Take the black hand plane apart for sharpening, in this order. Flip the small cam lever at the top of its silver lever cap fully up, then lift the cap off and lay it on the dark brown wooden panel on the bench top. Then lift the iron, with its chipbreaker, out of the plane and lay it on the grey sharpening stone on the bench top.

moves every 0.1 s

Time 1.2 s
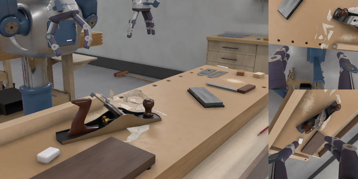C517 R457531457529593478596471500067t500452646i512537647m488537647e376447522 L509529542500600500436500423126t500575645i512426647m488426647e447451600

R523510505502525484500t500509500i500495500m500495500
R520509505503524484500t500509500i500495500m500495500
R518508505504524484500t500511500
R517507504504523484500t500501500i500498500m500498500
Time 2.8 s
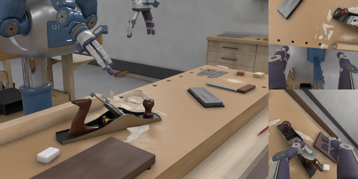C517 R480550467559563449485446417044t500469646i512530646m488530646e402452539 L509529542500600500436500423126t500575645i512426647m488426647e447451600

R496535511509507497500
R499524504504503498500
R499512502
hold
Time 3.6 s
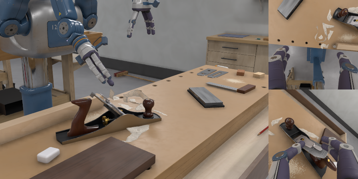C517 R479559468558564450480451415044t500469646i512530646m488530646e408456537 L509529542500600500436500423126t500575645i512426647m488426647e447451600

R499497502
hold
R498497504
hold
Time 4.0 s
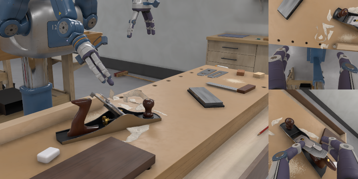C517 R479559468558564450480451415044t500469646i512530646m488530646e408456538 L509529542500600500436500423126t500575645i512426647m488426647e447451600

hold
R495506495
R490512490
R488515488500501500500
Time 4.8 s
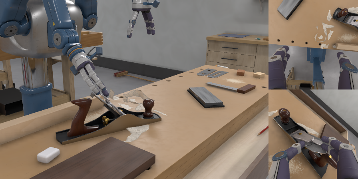C517 R475567464558564449480451415044t500469646i512530646m488530646e407459526 L509529542500600500436500423126t500575645i512426647m488426647e447451600

R502508504
R503507504
R503508504
R504510504m500494500
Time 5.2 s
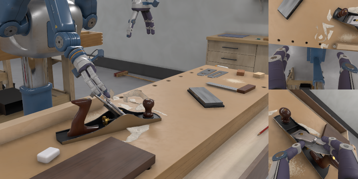C517 R476569465558563448479450416047t500469646i512530646m488536646e410462527 L509528542500600500436500423126t500575645i512426647m488426647e447451600

R505510504m500492500
R505511504m500489500
R506512504m500486500
R505511503m500484500
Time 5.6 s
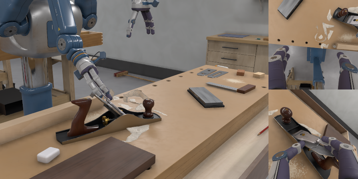C517 R478571466558562447479449417048t500469646i512530646m488539647e413464529 L509528542500600500436500423126t500575645i512426647m488426647e447451600

Rm500482499
R501506502m500484499
Rm500487498
R497501502
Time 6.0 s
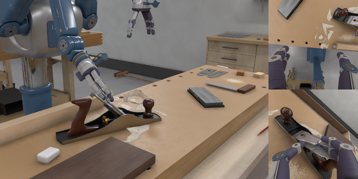C517 R479572466558563448479450416044t500469646i512530646m488531647e414464529 L509529542500600500436500423126t500575645i512426647m488426647e447451600

R497498501
R497496501
R497494501
R498493502
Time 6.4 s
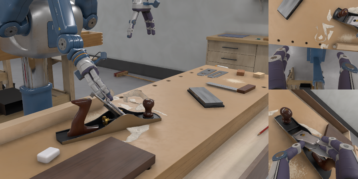C517 R478571465558564449479451415041t500469646i512530646m488524646e412463528 L509529541500600500436500423126t500575645i512426647m488426647e447451600

R499492503m500495498
R500491503m500498499
R501490503m500500499
R502490504m500502499
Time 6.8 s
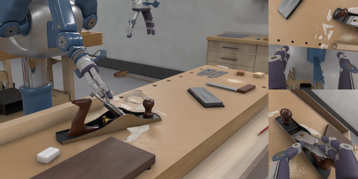C517 R478570465557564449479451415040t500469646i512530646m488522646e411462529 L509529541500600500436500423126t500575645i512426647m488426647e447451600

R503491505m500504500
R504495505498499497500m500504500
R506499506496498494500m500504500
R507503507494497492500m500504500
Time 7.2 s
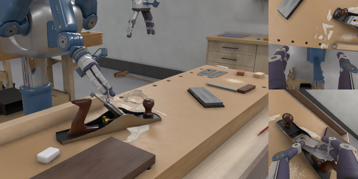C517 R480568467562559448478449417043t500469646i512530646m488528646e413462531 L509529542500600500436500423126t500575645i512426647m488426647e447451600

R509505508493496490500m500503500
R508508508493496489500m500502501
R506509507494497490500
R504508505497498494500
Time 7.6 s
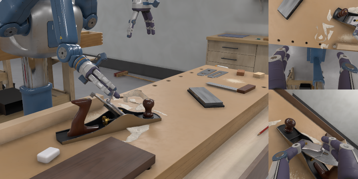C517 R484571469571545446474445421046t500469646i512530646m488534647e418468530 L509529542500600500436500423126t500575645i512426647m488426647e447451600

R503505504m500496500
Rm500494500
R500500502
R497497499m500492499
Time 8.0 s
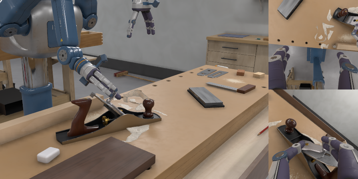C517 R484571469572544446474445421046t500469646i512530646m488534647e420470529 L509529542500600500436500423126t500575645i512426647m488426647e447451600

R495494495m500492499 L498499501
R495493491m500492499
R496494488m500498500
R496494487m500502500
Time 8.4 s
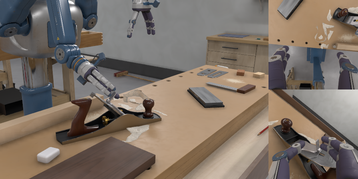C517 R483569465572545446475445420042t500469646i512530646m488527646e415468524 L509529542500600500436500423126t500575645i512426647m488426647e447451600

R496494487
R497494488m500503500
R497495488
R497497493
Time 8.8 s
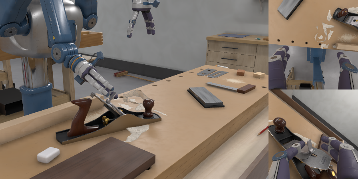C517 R482567459572545446475445420044t500469646i512530646m488530646e410467518 L509529542500600500436500423126t500575645i512426647m488426647e447451600

R498498498
hold
hold
Ri500492500m500491500
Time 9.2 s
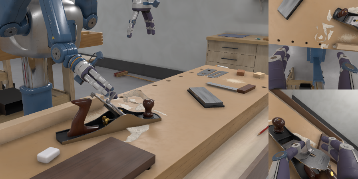C517 R482567459572545446475445420044t500469646i512530646m488530646e410467517 L509529542500600500436500423126t500575645i512426647m488426647e447451600

Ri500484499m500484499
Ri500478493m500478493
Ri500478492m500478492
Ri500480491m500479491
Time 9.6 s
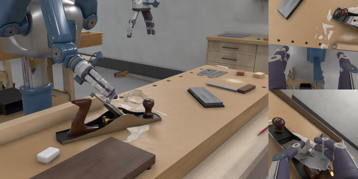C517 R482567459572545446475445420021t500469646i512507640m488507640e410467517 L509529542500600500436500423126t500575645i512426647m488426647e447451600

Ri500483493m500483493
Rm500489495
hold
hold
hold
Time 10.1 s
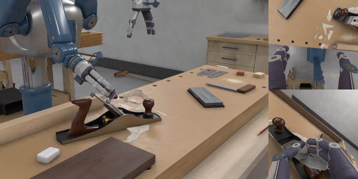C517 R482567459572545446475445420007t500469646i512493635m488493635e410467517 L509529542500600500436500423126t500575645i512426647m488426647e447451600

R500502500
R502504500
R502504500
hold
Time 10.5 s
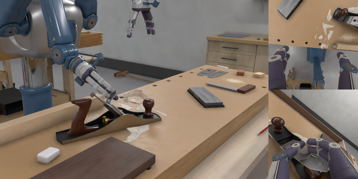C517 R483568458572544446474445420007t500469646i512494635m488494635e411468517 L509529542500600500436500423126t500575645i512426647m488426647e447451600

R500501501i500499499
Rm500498499
Rt500510500
Rt500518500
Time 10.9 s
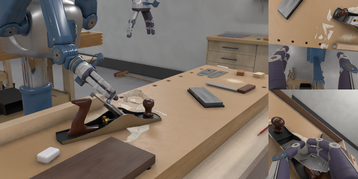C517 R483568458572545446474445420006t500470646i512494634m488494634e410468516 L509529542500600500436500423126t500575645i512426647m488426647e447451600

Rt500518500
Rt500514500i500498500m500497500
Rt500521496i500497499
Rt500521494i500495498m500494498
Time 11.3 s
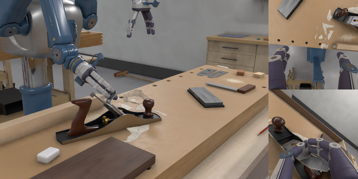C517 R482568459572545446475445420000t500481648i512495636m488495636e411468517 L509529542500600500436500423126t500575645i512426647m488426647e447451600

Ri500493497m500492497
hold
hold
hold
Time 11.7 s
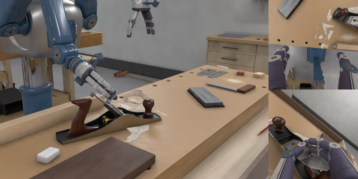C517 R482568459572545446475445420000t500482649i512495637m488495637e411468517 L509528542500600500436500423126t500575645i512426647m488426647e447451600

R500498498501498500500
R498496498502497501500
R497493498503497501500
R495492498503497501500
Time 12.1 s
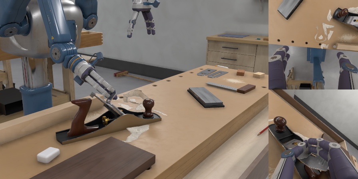C517 R482568459572547449478447418000t500481649i512495637m488494637e408467515 L509529542500600500436500423126t500575645i512426647m488426647e447451600

R493490498i500496495m500498495
R492489498i500494494
R495492500i500492492
R498495502i500488490m500494493
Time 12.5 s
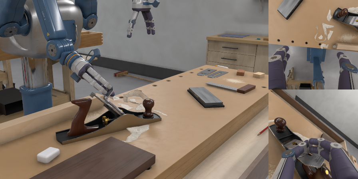C517 R480565458573548451479448417000t500483649i512498636m488497635e404465513 L509529542500600500436500423126t500575645i512426647m488426647e447451600

R501497503i500484488m500490492
Rm500488492
R499499502500499500500
R500499503i500495501m500496502
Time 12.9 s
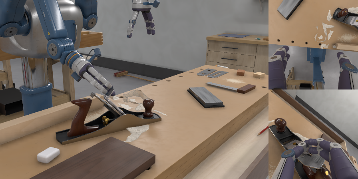C517 R481565458573548451479448417000t500482649i512495633m488495633e404464514 L509529541500600500436500423126t500575645i512426647m488426647e447451600

Ri500495502m500494502
R501499503i500494501m500493501
Ri500493501m500492500
R501500502i500493499m500492498
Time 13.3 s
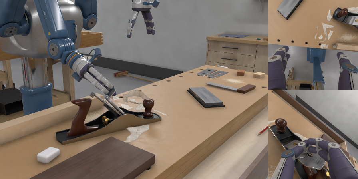C517 R481565459573548452480448417000t500481650i512493636m488493636e404465514 L509529542500600500436500423126t500575645i512426647m488426647e447451600

R500500502i500493497m500492497
R500499502
R501498502
R501497502
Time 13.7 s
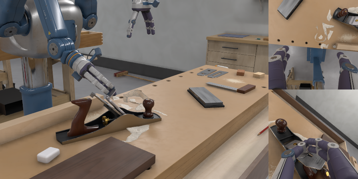C517 R481565459573548452480448417000t500480650i512493637m488493637e405464515 L509529542500600500436500423126t500575645i512426647m488426647e447451600

R500497502
hold
hold
R499499502
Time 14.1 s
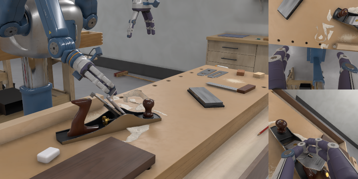C517 R482564459573548452480448417000t500480650i512493637m488493637e405464515 L509529542500600500436500423126t500575645i512426647m488426647e447451600

R500498502500500500500
R503497504498500503500
R506494506496500506500
R509493508496499507500
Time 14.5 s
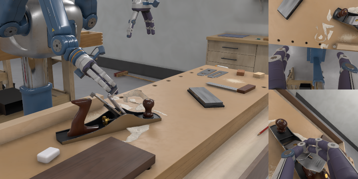C517 R483563459571550450482444419000t500480650i512493637m488493637e407463519 L509529541500600500436500423126t500575645i512426647m488426647e447451600

R511492509496500506500
R511492509
R512491509498501501500
R513490509500501497500
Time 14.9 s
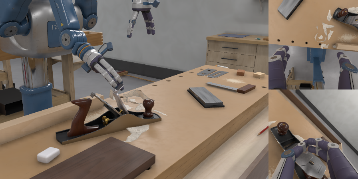C517 R488560462568551447485440422000t500480650i512493637m488493637e411462528 L509529542500600500436500423126t500575645i512426647m488426647e447451600

R513488508501502494500
R507479504501502495500
R500469500500502496500
R500462494499502496500
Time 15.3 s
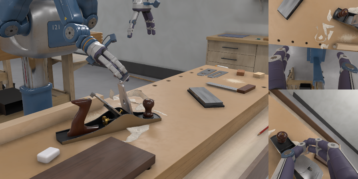C517 R492551463569547446478442422000t500480650i512493637m488493637e412460534 L509529542500600500436500423126t500575645i512426647m488426647e447451600

R505460489499503494500
R512463481499505491500
R517468473500506488500i500501496m500502496
R519476465502507487500i500504497m500505497
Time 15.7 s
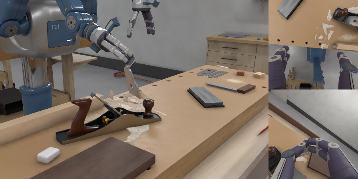C517 R497537453571538441466445424000t500482649i512495637m488495637e408458532 L509529542500600500436500423126t500575645i512426647m488426647e447451600

R516483459503509487500i500505498m500506498
R511489456503510488500i500500495m500500495
R506493454504510488500i500493494m500492494
R501497453504511489500i500486493m500486494
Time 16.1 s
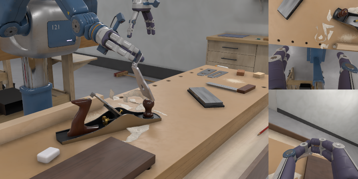C517 R502533434568529433447456427000t500488648i512501635m488501635e408464520 L509529542500600500436500423126t500575645i512426647m488426647e447451600

R497501452504511490500
R492504452503511490500i500490499m500490499
R488506453503511491500i500489499m500489499
R483508454503512492500i500489498m500489498
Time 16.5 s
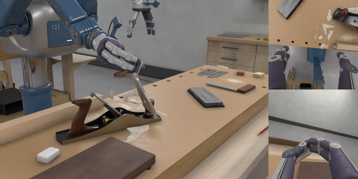C517 R500535413561525425432468434000t500483649i512496637m488496638e409474508 L509529542500600500436500423126t500575645i512426647m488426647e447451600

R480511456502512493500i500487496m500487495
R477515460502511494500i500486492m500485491
R475519462502510495500i500486488m500486488
R473525466502510496500
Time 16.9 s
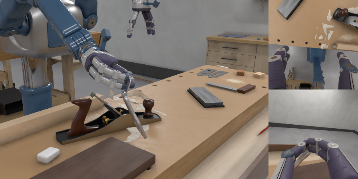C517 R492542396551523417421476444000t500480649i512493637m488493637e408485499 L509529542500600500436500423126t500575645i512426647m488426647e447451600

R473527472502509497500
R480519484
hold
R492499504
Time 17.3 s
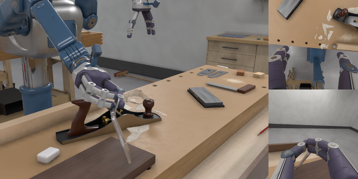C517 R487549389547524415417479448000t500480650i512492635m488492635e408493494 L509529541500600500436500423126t500575645i512426647m488426647e447451600

hold
hold
R492510502
R490520502
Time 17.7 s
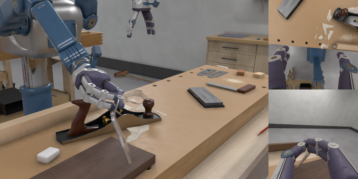C517 R487551390547523415417478448000t500480650i512492635m488492635e408494494 L509529542500600500436500423126t500575645i512426647m488426647e447451600

R484524502500501499500
R478519502499501497500
R472514503499501496500
R469511503499500495500
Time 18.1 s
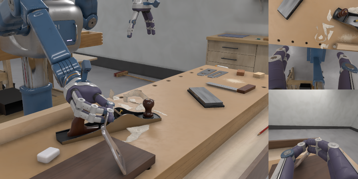C517 R480559390548520415416482449000t500480650i512492635m488491635e406496492 L509529542500600500436500423126t500575645i512426647m488426647e447451600

R469514502500500495500
R471514500500501495500i500501499m500506503
R473518501500501495500i500502499
R475519502500500495500i500502499
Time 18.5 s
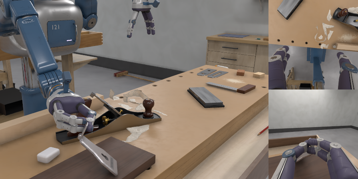C517 R469566391549516415415489449000t500486648i512497635m488491633e401497488 L509529542500600500436500423126t500575645i512426647m488426647e447451600

R477521503499500495500i500498498
R479522502499500495500i500493499
R482524502499500496500i500489498
R484524501500500496500
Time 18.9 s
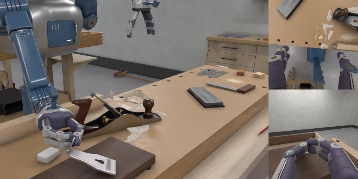C517 R463574391550512415415493449000t500486648i512497635m488492633e398503485 L509529542500600500436500423126t500575645i512426647m488426647e447451600

R487522502500500496500
R491520502500500496500i500494498
R493516502499500497500i500491497
R495512502499500498500i500489496
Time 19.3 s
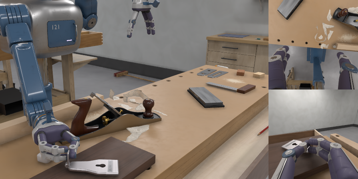C517 R459584391551509415414499448000t500484649i512497636m488493634e399511484 L509529542500600500436500423126t500575645i512426647m488426647e447451600

R496507502500500499500i500487495
hold
Ri500486494
hold
Rt500514495i500498499
Rt500505498i500499499
Rt500499500i500501500m500501500
